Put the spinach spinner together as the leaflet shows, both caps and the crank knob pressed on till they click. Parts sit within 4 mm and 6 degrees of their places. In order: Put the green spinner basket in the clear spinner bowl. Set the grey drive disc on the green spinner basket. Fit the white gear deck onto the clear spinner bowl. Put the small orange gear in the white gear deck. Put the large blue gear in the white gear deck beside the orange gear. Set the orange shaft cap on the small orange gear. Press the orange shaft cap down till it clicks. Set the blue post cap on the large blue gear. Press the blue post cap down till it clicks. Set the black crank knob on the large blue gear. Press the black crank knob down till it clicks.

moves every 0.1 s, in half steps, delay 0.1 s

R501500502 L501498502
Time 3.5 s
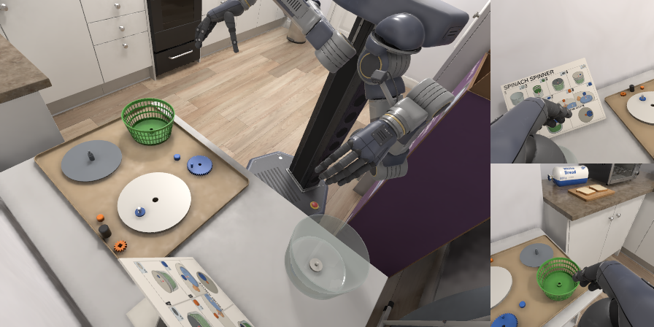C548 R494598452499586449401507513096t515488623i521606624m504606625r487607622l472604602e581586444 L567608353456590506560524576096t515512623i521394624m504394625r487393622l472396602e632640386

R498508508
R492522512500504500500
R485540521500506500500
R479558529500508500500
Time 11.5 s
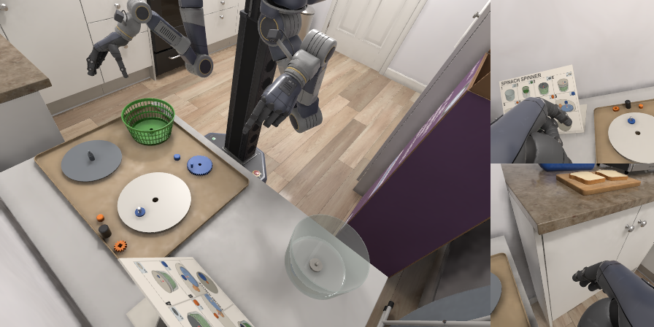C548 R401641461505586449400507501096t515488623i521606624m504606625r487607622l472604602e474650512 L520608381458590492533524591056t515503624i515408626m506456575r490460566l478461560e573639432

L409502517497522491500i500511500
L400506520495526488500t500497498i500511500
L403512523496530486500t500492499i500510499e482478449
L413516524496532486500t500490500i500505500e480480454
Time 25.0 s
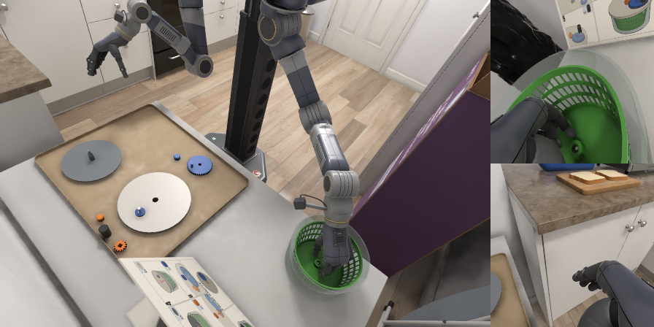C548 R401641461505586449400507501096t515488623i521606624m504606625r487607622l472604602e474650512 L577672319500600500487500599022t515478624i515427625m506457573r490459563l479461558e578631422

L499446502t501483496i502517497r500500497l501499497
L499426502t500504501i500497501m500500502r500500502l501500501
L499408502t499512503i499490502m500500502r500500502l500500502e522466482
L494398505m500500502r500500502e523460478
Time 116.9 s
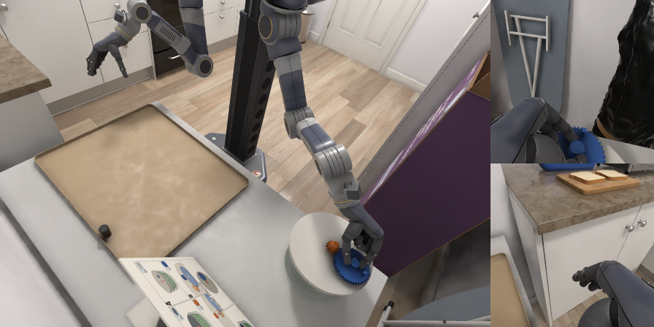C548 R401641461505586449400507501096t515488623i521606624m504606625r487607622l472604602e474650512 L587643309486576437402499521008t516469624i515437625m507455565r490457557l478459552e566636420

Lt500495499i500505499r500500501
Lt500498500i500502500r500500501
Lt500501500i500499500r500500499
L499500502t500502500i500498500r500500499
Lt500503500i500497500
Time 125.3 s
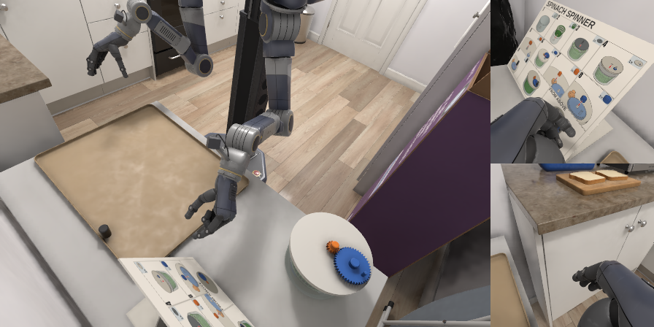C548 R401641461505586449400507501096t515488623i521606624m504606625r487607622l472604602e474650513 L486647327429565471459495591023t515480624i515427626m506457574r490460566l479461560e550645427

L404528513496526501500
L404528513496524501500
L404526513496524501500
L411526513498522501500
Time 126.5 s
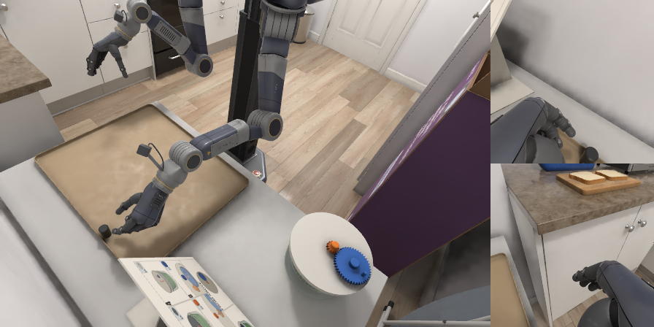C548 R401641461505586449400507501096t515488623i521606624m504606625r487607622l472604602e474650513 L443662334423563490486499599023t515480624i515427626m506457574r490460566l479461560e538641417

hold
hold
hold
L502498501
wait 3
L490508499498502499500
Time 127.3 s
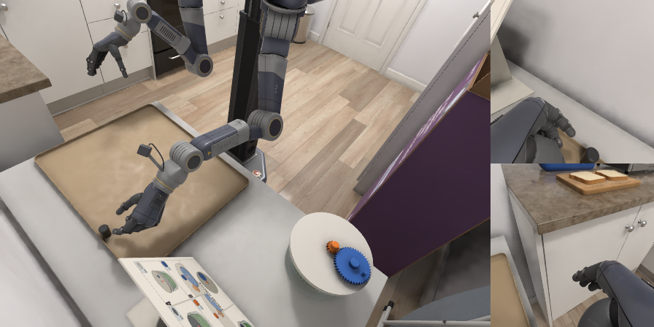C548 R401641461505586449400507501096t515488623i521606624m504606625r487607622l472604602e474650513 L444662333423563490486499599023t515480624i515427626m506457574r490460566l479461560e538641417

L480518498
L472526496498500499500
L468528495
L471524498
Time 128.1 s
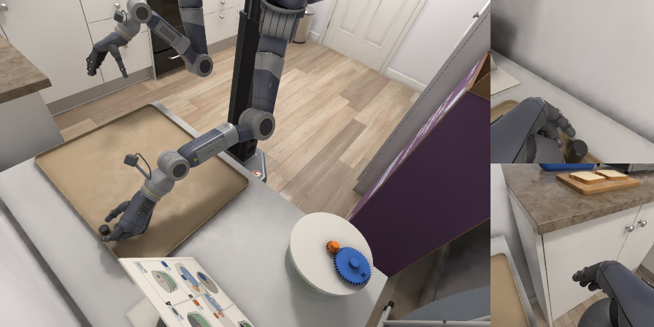C548 R401641461505586449400507501096t515488623i521606624m504606625r487607622l472604602e474650513 L435671332423563490487500599023t515480624i515427626m506457574r490460566l479461560e531639415

hold
L501498502
Lt500491500i500509500
Lt500488500i500513500
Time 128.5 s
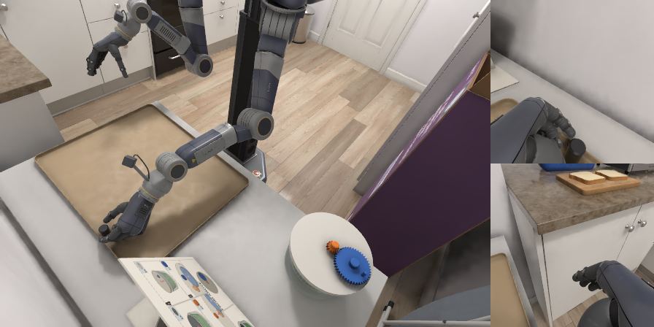C548 R401641461505586449400507501096t515488623i521606624m504606625r487607622l472604602e474650513 L434671332423563490487500599023t515480624i515427626m506457574r490460566l479461560e530638415

Lt500488500i501513500
Lt500496500i501507500
Lt501497499i501505498
Lt501491497i502511496m500500498r500500498l500499498
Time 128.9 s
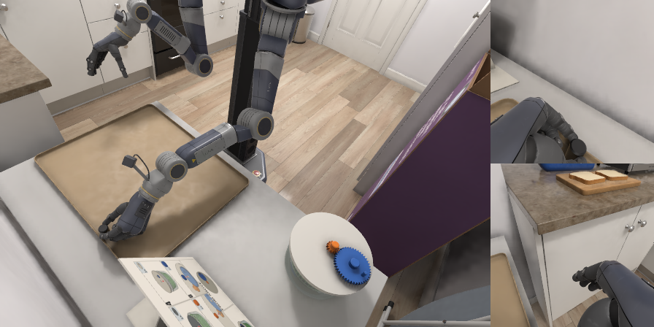C548 R401641461505586449400507501096t515488623i521606624m504606625r487607622l472604602e474650513 L434671332423563490487500599010t515472625i515436627m506457574r490460566l479461560e530638415

Lt502483495i503517494m500500497r500500497l501500497
Lt501482494m500500497l501500497
Lt501482494i502517494m500500497r500500497l501500497
Lm500500497r500500497
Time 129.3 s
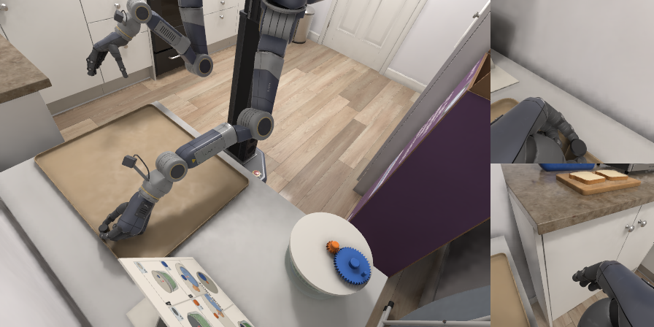C548 R401641461505586449400507501096t515488623i521606624m504606625r487607622l472604602e474650513 L434671332423563490487500599008t515471624i516438626m506456571r491460563l479461557e530638415

Lt502483495m500500497l500500498
Lm500500497r500500497l500500498
hold
L499492502m500500497r499499497l500499498
L501482502
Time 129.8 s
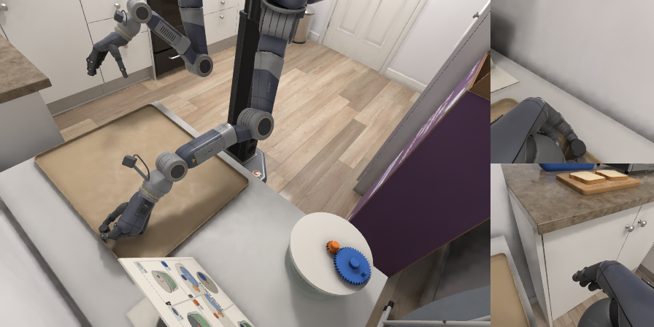C548 R401641461505586449400507501096t515488623i521606624m504606625r487607622l472604602e474650513 L434671332423563490487500599009t515471624i515438625m507456567r491460559l479461554e530638415

L506466500m500500497l500499498
L515450500501498498500e514494489
L532438499501494498500m500499498r500499499l500499499e523500494
L558432494500490500500e531508507
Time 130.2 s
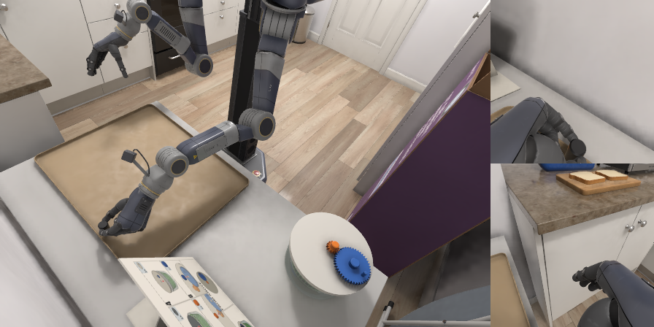C548 R401641461505586449400507501096t515488623i521606624m504606625r487607622l472604602e474650513 L435665332424564489486500599009t515471624i515438625m507456564r490459557l478459552e532638414

L577432494500486500500e533510514
L583430494500484500500r500498499e531508514
L584432492500484500500e531506509
L584434492500486500500e528504504
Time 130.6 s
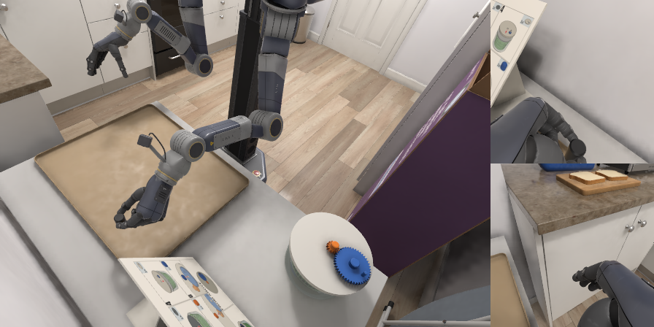C548 R401640461505586449400507501096t515488623i521606624m504606625r487607622l472604602e474650513 L451650330425564482476500597009t515471624i515438625m507455563r490458556l478459551e539640416

L584436492500486500500e526500504
L588438491500486500500e527498502
L590442491500486500500e527498502
L593448490500484500500e525498501
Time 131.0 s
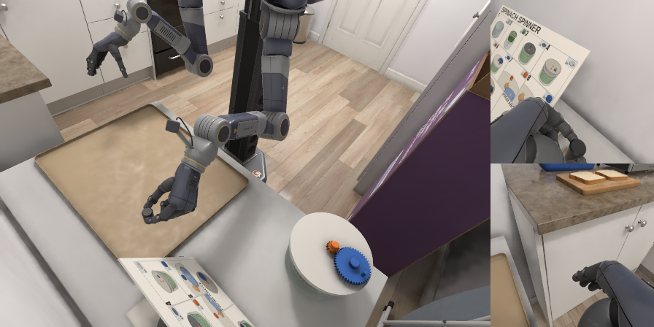C548 R401641461505586449400507501096t515488623i521606624m504606625r487607622l472604602e474650513 L470636327428564473465500594009t515471624i515438625m507455563r490457556l478459551e545640418

L597458489500482500500e525500506
L601472490500480500500e524502511
L603484491500480500500e522506517
L603492491500482500500e521506519
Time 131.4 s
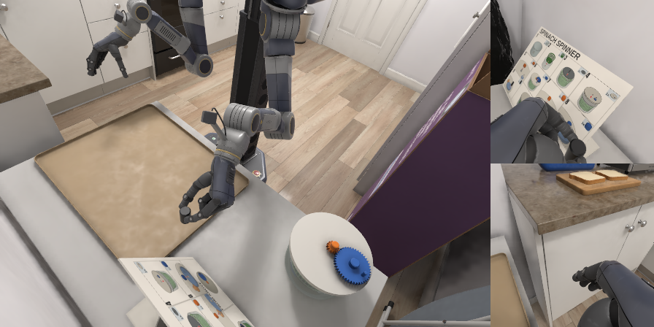C548 R401641461505586449400507501096t515488623i521606624m504606625r487607622l472604602e474650513 L492627324432564464453500588009t515471624i515438625m507455563r490457556l478459551e551641419

L605498490500484500500e521506519
L605500490501484498500e522504517
L605500490501484498500e521502515
L605498490500484500500e521502513
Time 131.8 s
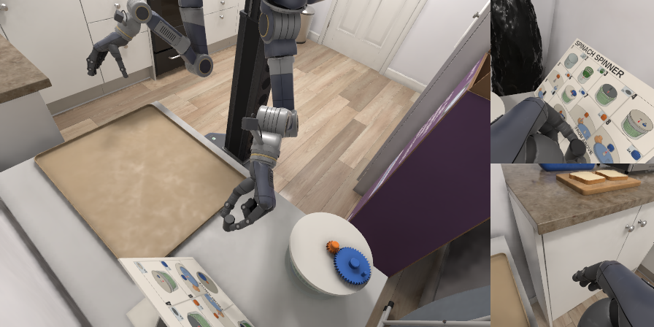C548 R401641461505586449400507501096t515488623i521606624m504606625r487607622l472604602e474650513 L515626320437564455442500581009t515471624i515438625m507455563r490457556l478459551e556642423

L605498490498484499500e520500510
L603498489498484499500t503482495e521496508
L605498490500484500500
L605498490500484500500
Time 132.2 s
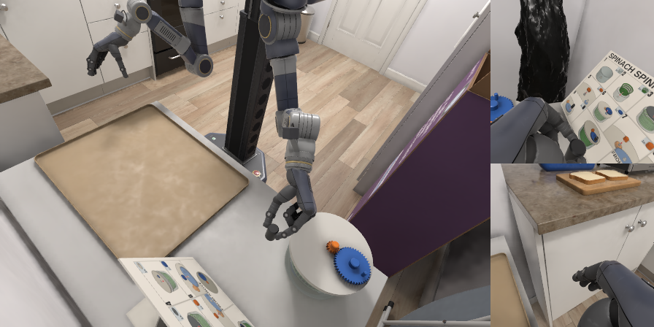C548 R401640461505586449400507501096t515488623i521606624m504606625r487607622l472604602e474650513 L539627317443564448432500573009t515471624i515438625m507455563r490457556l478459551e560642426

L605498490500484500500
L603500489500484500500
L605498490501484498500e528486496
L605500492500484500500e531484495
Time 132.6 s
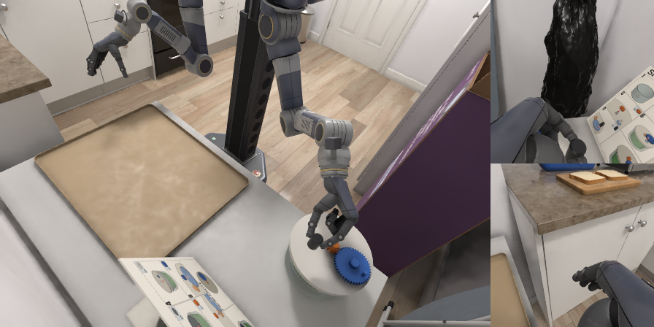C548 R401641461505586449400507501096t515488623i521606624m504606625r487607622l472604602e474650513 L563627313450564442424499565009t516471624i515438625m507455563r490457556l478459551e565640426

L601504490498484499500
L593508490498484499500
L581510493500488500500
L571512494
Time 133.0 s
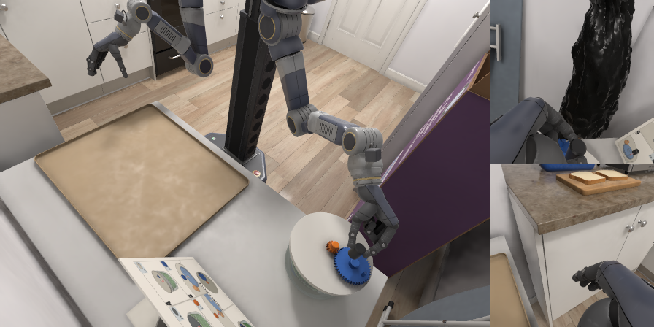C548 R401640461505586449400507501096t515488623i521606624m504606625r487607622l472604602e474650513 L586628310457564436417500555009t516471624i515438625m507455563r490457556l478459551e570637424

L557514496
L540512497
L525508501
hold
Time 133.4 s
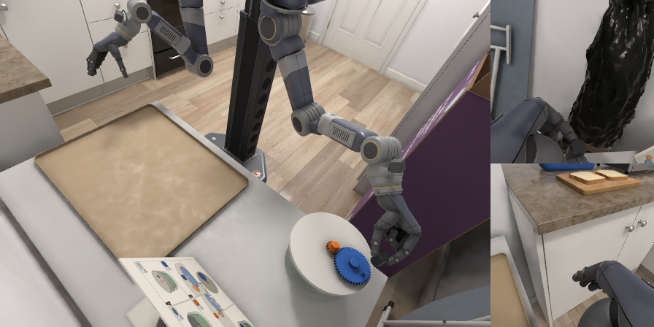C548 R401640461505586449400507501096t515488623i521606624m504606625r487607622l472604602e474650513 L598632309458564435416499554009t516471624i515438625m507455563r490457556l478459551e574634423

L501496502
hold
L499498502
L494500498
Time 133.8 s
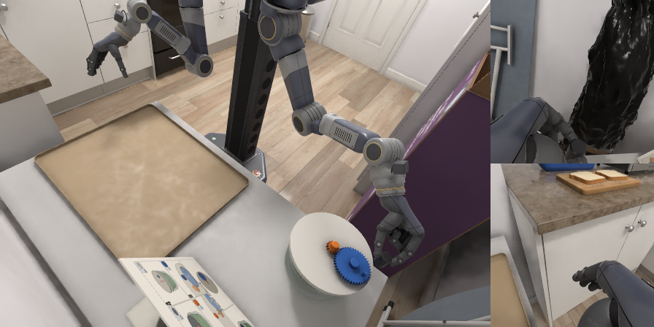C548 R401641461505586449400507501096t515488623i521606624m504606625r487607622l472604602e474650513 L600632308459564435416500554009t516471624i515438625m507455563r490457556l478459551e574634423

L484500491
L475500486499500498500
L471500485e497498495
L475500486
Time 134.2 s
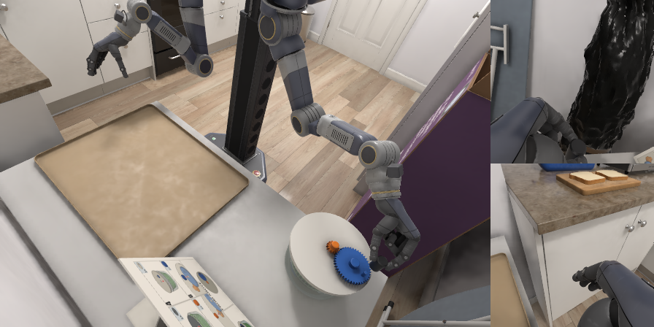C548 R401641461505586449400507501096t515488623i521606624m504606625r487607622l472604602e474650513 L596633306459564435416501554009t516471624i515438625m507455563r490457556l478459551e573634422

L480502490t501482494
L485506494
L492508498
L498510501
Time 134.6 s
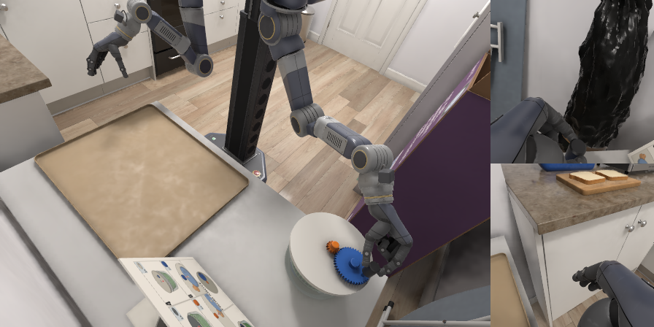C548 R401641461505586449400507501096t515488623i521606624m504606625r487607622l472604602e474650513 L592634303459564435416501554009t516470624i515438625m507455563r490457556l478459551e572634421

L499512504
L501516504
L501518502
L499514502
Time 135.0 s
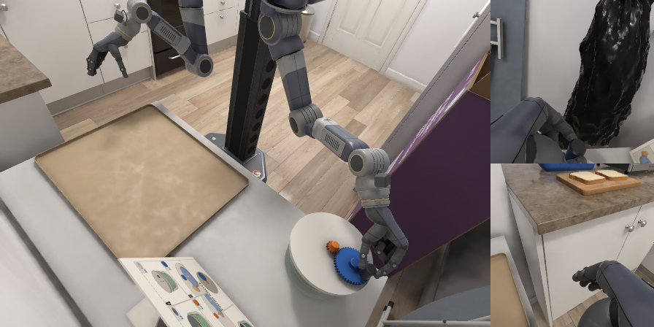C548 R401641461505586449400507501096t515488623i521606624m504606625r487607622l472604602e474650513 L592638303459564435416501554009t515470624i515438625m507455563r490457556l478459551e571635422

L499504502
hold
hold
Lt501485495i503516495
L501498504t500486496i502515496
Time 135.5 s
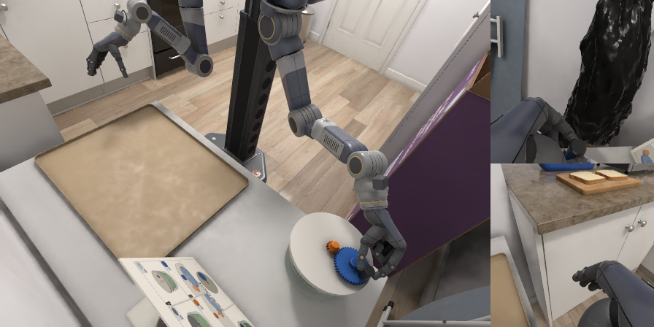C548 R401641461505586449400507501096t515488623i521606624m504606625r487607622l472604602e474650513 L592639303459564435416501554009t516470624i515438625m507455563r490457556l478459551e571635422

L503498505t500493498i501507498
Lt500499500i499500500
Lt500501500i500499500
Lt500503500i500498500
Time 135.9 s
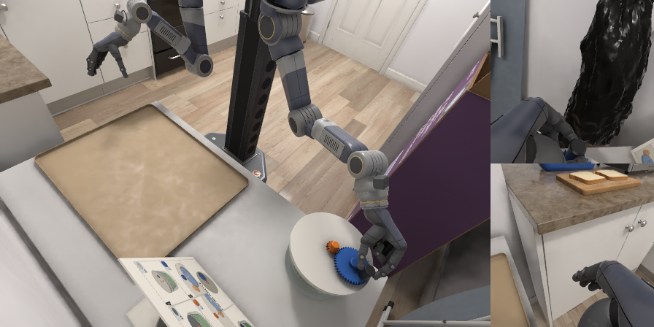C548 R401641461505586449400507501096t515488623i521606624m504606625r487607622l472604602e474650513 L592639303459564435416501554010t516471624i515437626m507455563r490457556l478459551e571635422

Lt500504500i500497500
Lt500505500i500494499m500500502r500501502l500501501
Lm500501505r500503503l501503503
Lt500501500m500500506r500501505l501502505
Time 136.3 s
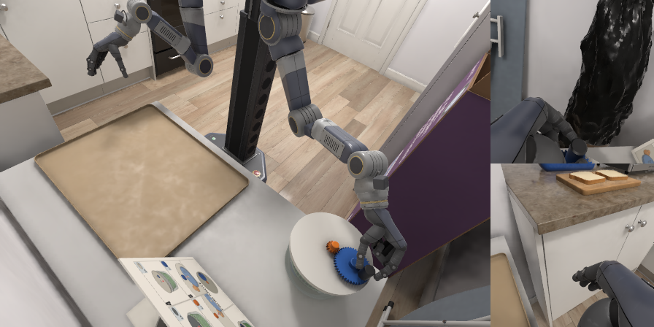C548 R401641461505586449400507501096t515488623i521606624m504606625r487607622l472604602e474650513 L592639304459564435416501554016t516475624i515433626m507455563r490457556l478459551e571635422

Li500499500m500500506r500501503
Lm500500506r500499505
L499496502t499500500m500501504r500501505l500500502
L499492502m499501503
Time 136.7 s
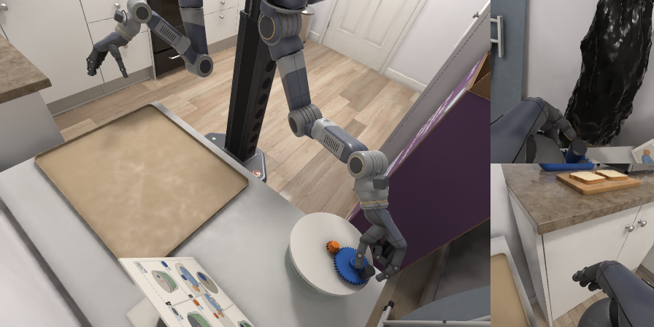C548 R401641461505586449400507501096t515488623i521606624m504606625r487607622l472604602e474650513 L592639304459564435416501554019t516477624i515429625m507456571r490459561l479461556e571635422

L499488502r500501503l500500502
L501486502
L501486502l500500502
L499488502
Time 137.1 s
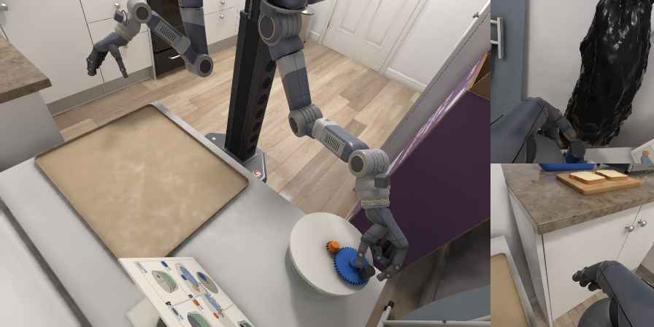C548 R401641461505586449400507501096t515488623i521606624m504606625r487607622l472604602e474650513 L592637303459564435416501554018t515477624i515430625m506457574r490460566l478461558e571635422

L499488504
L499488504
L501488502
L499488502
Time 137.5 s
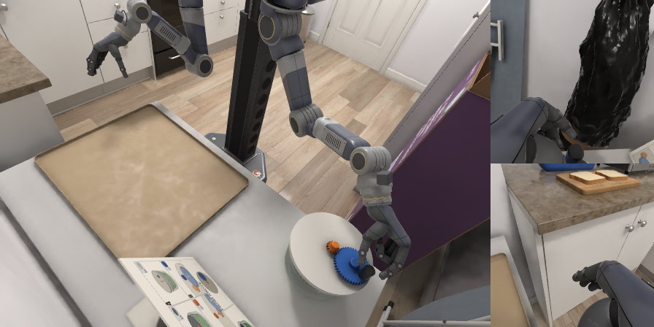C548 R401641461505586449400507501096t515488623i521606624m504606625r487607622l472604602e474650513 L592635304459564435416501554018t515477624i515430625m506457574r490460566l478461559e571634421

L499490504499500502500t500492500i500508500
L498492506503500505500t500498500i500502500
L498496508505500510500t501493499i501506499m500499499r500500498l501500499
L497498510509502513500t500496500i500505500m500499500r499500500l501500500
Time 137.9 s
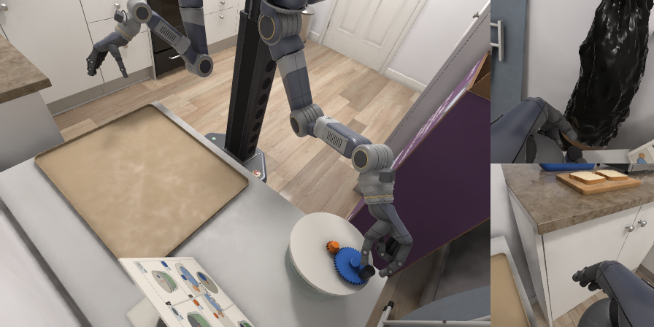C548 R401641461505586449400507501096t515488623i521606624m504606625r487607622l472604602e474650513 L592633304458564435416499553012t515472624i515434625m506457574r490460566l478461559e572634421

L497498510509502513500i499503500
L498498508507500511500i500503500m500500501r500500501
L498498506504500507500
Lt501495499i501506499m500500499r500500499l500500499
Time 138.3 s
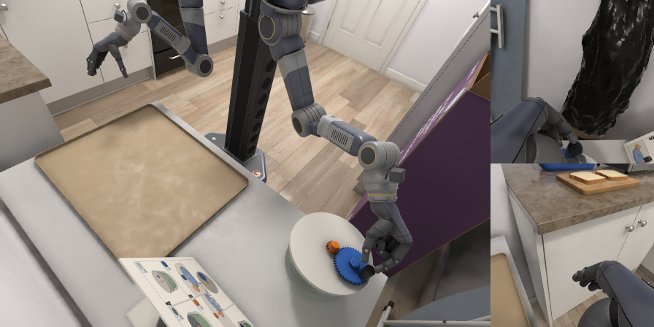C548 R401641461505586449400507501096t515488623i521606624m504606625r487607622l472604602e474650513 L591633305452564440416488554007t515469624i515437625m506456574r490460566l479461559e573632419

Lt500499500i499500500m500500501r500499500l500500501
Lt500495499i500504499m500500499r500500499l500500499
Lt500497501i500502501m500500501r500500501l500500501
hold
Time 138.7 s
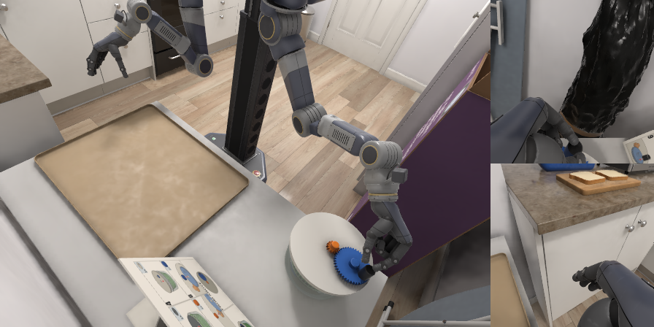C548 R401641461505586449400507501096t515488623i521606624m504606625r487607622l472604602e474650513 L591633305451563440417486554003t515466624i516440625m506456574r490460566l479461560e573632419

Lt500497501i500502501
Lt500495500i501505500
Lt500494500i501506500
Li501506499
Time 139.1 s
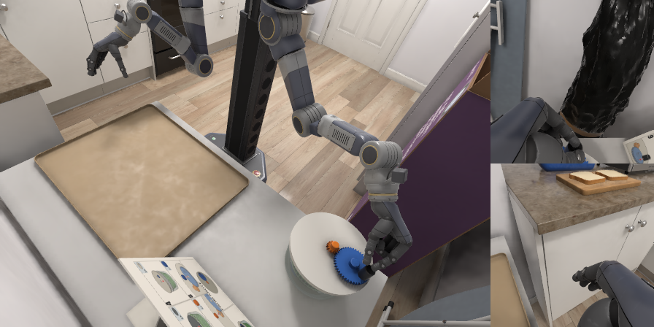C548 R401641461505586449400507501096t515488623i521606624m504606625r487607622l472604602e474650513 L591633305451563440417486554000t515462625i516444626m506456574r490460567l478461560e573632419

L499502502t500494498i500505498m500500499r500500499l501500499
L499508502t500489496i501510496m500500497r500500497l501500497
L499510504t500493498i501505499
L499510504i501505499m500500497r500500497l500500497
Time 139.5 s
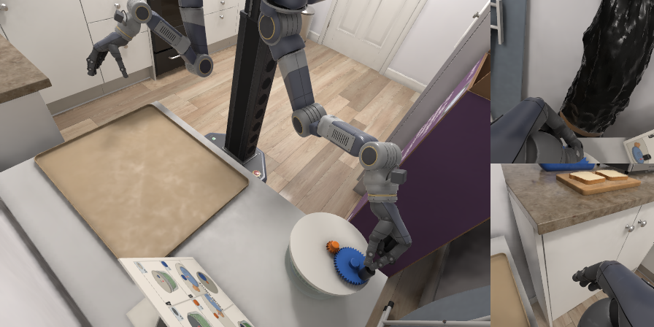C548 R401641461505586449400507501096t515488623i521606624m504606625r487607622l472604602e474650513 L591634305451563440417487554000t515458625i516447625m506456573r490460565l479461559e573632419

L499516504t501495498i501504498m500500497r500500497
L499520504i500503499r500499498l500499498
L496522505i500503499
L496526505t500494498r500499499
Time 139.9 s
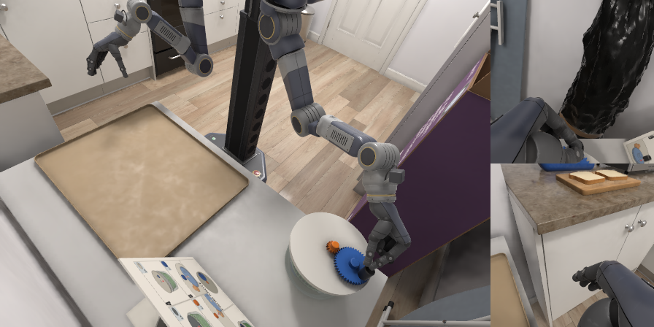C548 R401641462505586449400507501096t515488623i521606624m504606625r487607622l472604602e474650513 L591635306451562439417488554000t515459625i517449625m506456569r490460562l479460556e572633420

L496530505t500494498m500500499
L494534505506500502500t500494498i500502499
L494538505i500501499
L495542503t500494498
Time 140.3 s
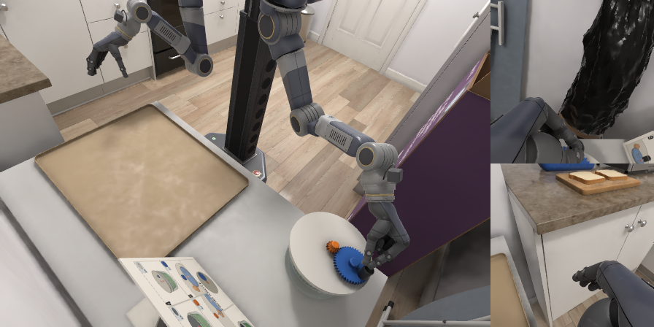C548 R401641462505586449400507501096t515488623i521606624m504606625r487607622l472604602e474650513 L591635306452562438416488554000t515460625i518450625m506456568r490459561l479460555e572633420

L495546503t501492497i500502499
L493548504t501488496i500507498m500500499r500499499l500500499
L492552506t501486495i500509497m500500497r500499497l500499498
L493558504t501486495e499508510
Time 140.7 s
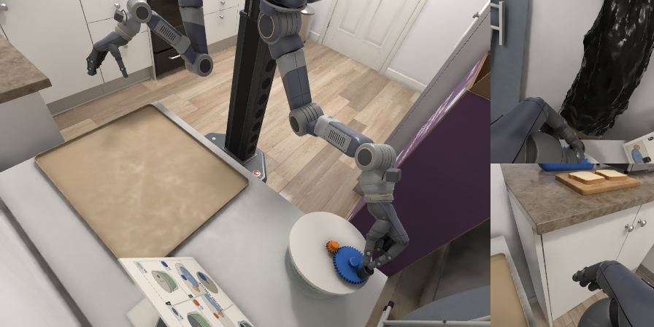C548 R400641462505586449400507501096t515488623i521606624m504606625r487607622l472604602e474650513 L591635306452561437416489554000t515460624i519450625m506456568r490459561l479460555e571634421

L493562504m500500497r500499497l500499498
L501504496502500501500i500509496m500499498l500499498
L501504496t501485495m500499498r499499498
Li501510496
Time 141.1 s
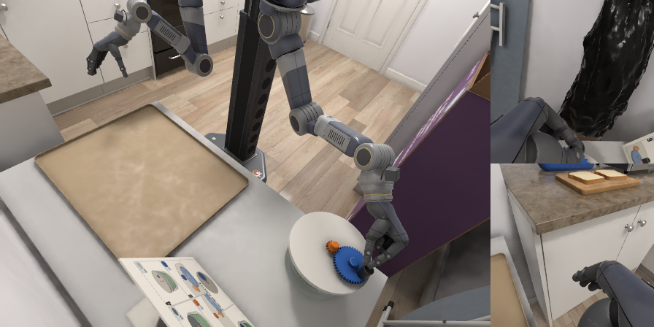C548 R400641462505586449400507501096t515488623i521606624m504606625r487607622l472604602e474650513 L591635306452560436416490554000t514459624i518450625m506456564r490458557l478459552e572634422

hold
hold
hold
L501498502m500500499
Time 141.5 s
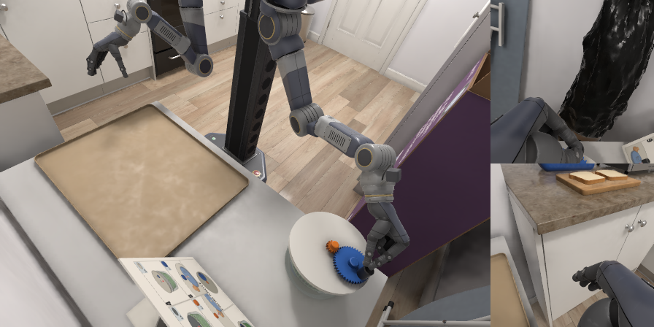C548 R401641462505586449400507501096t515488623i521606624m504606625r487607622l472604602e474650513 L591635306452560436416490554000t514459625i517450625m506455563r489457556l478458551e572634421

L503488505
L506476508l500500499
L509462513
L517452520
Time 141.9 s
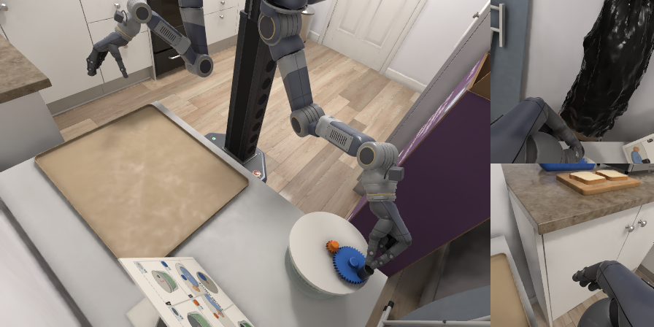C548 R401640461505586450400507501096t515488623i521606624m504606625r487607622l472604602e474650513 L592632306452561437416489553000t514458624i517449625m506455562r489457556l478458551e573633421

L529448528t503487496i502510496
L553456541t502497499i500500499m500500503r500501502l501500501
L572466551t501517501i498481501m500501506r501503504l501502505
L582472556t501532500i498469500m500501510r501502508l501501506
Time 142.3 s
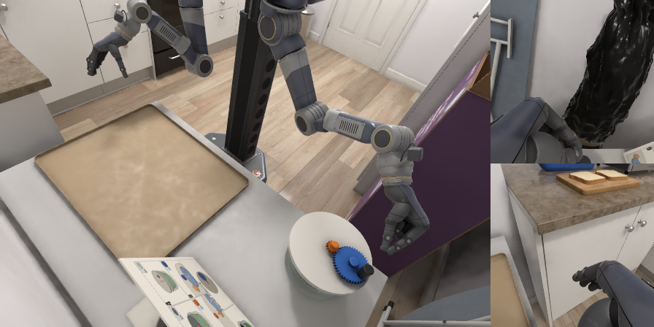C548 R401641461505586449400507501096t515488623i521606624m504606625r487607622l472604602e474650513 L601622313452561437416489553000t514458624i517447625m506455564r490458557l478458551e578630422

L583474556t500530500i498471500m500501508r500501507l501502507
L582474556t500519499m500500505e525484507
L578474553m500500503r500500502e516482496
L566480545m500500501r500500501e511484493
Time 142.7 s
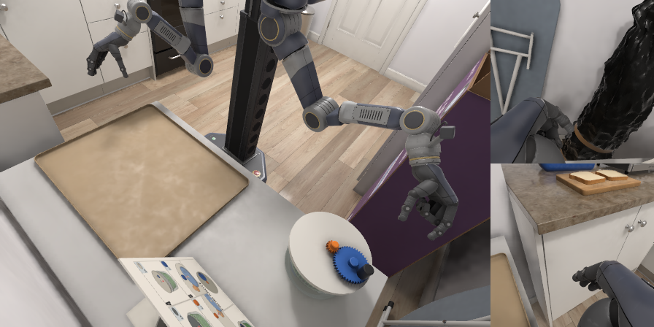C548 R401640461505586449400507501096t515488623i521606624m504606625r487607622l472604602e474650513 L618617323452560437416489554036t515488625i515417626m506457573r490460565l479461558e582628424

L552484536r500500501e509484490
L536488525e505488491
L522492517e502492492
L508496509e499496496
